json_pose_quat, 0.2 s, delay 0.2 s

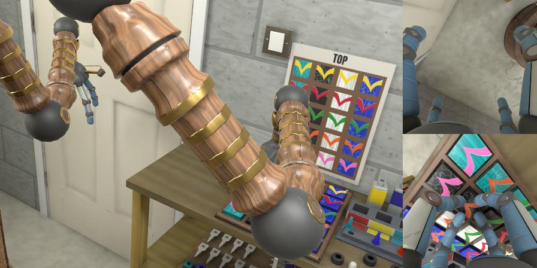R 577 -352 843, 0 0 -100, 99 13 0, 31, tips 0 -26 178, 27 -1 179, 0 25 179, -27 -1 179. L 519 434 854, 0 0 -100, 0 -100 0, 195, tips 0 110 179, 110 0 179, 0 -110 179, -110 0 179. Base. Camera -280 -710 1461, 73 52 -44, 61 -78 10
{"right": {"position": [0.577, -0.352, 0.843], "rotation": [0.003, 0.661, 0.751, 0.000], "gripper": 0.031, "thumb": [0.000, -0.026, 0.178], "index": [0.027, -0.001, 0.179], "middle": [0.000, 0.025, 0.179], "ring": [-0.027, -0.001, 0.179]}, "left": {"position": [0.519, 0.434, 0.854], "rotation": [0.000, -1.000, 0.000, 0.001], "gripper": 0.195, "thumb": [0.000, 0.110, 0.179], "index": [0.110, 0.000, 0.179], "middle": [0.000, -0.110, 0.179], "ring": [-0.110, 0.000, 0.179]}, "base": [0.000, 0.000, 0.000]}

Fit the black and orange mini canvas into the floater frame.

{"right": {"position": [0.578, -0.351, 0.838], "gripper": 0.016, "thumb": [0.000, -0.021, 0.176], "index": [0.018, 0.000, 0.175], "middle": [0.000, 0.017, 0.175], "ring": [-0.018, 0.000, 0.175]}}
